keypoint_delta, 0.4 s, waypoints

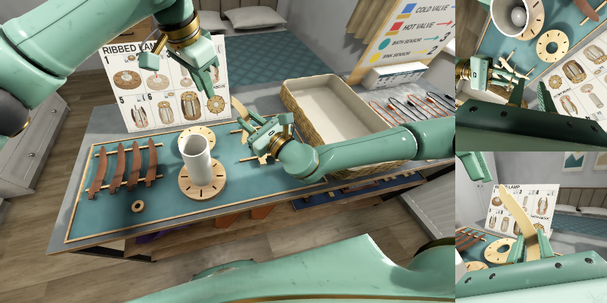R 53 357 372, -59 8 80, 77 -23 59, 25. L -54 251 360, 19 97 15, -66 1 75, 26. Base. Camera 523, 0 82 58, 100 0 0

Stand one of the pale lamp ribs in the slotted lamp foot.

R503507499501479501485481489 L512501507506497506502498503
